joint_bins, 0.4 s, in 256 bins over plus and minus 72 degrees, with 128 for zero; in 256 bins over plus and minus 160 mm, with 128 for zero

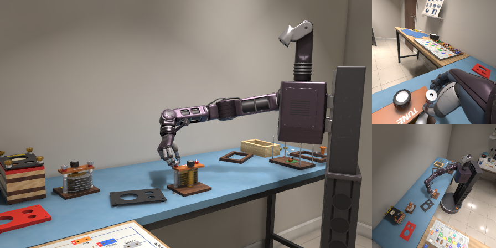R joints 78 -8 -84 37 120 -74 -43, 485 173 113, -42 1 -91, 2 100 0, 33, tips 13 17 104, 20 62 105, 5 62 105, -8 34 55, -18 33 50. Torso joints 651. Base. Camera -47 1334 455, 38 -91 -15, -92 -39 1

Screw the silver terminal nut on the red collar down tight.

128 128 128 128 128 128 128 59 128 131 128 128 125 128 128 125 128 128 128 128 128 128 128 128 128 128 128
